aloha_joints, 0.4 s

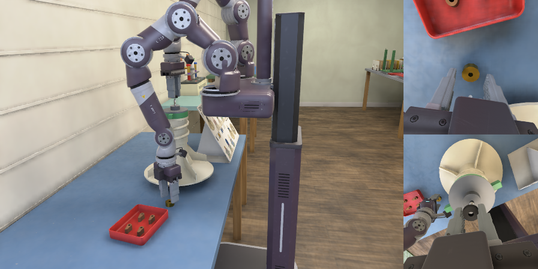R joints -47 6 22 115 0 36 61, 276 41 358, 1 0 -100, -23 -97 -1, 25. L joints 21 44 66 90 -1 -20 40, 233 254 35, -1 -1 -100, 86 -51 0, 48. Torso joints 776. Base. Camera -159 1135 548, 28 -92 -29, -96 -28 -4
[0.366, 0.777, 1.149, 1.570, -0.017, -0.345, 0.691, 0.52, -0.818, 0.113, 0.387, 2.010, -0.006, 0.622, 1.059, 0.27, 0.776, 0.000, 0.000, 0.000]

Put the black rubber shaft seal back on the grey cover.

[0.369, 0.800, 1.148, 1.548, -0.018, -0.345, 0.690, 0.52, -0.820, 0.119, 0.399, 2.015, -0.006, 0.598, 1.062, 0.00, 0.776, 0.000, 0.000, 0.000]
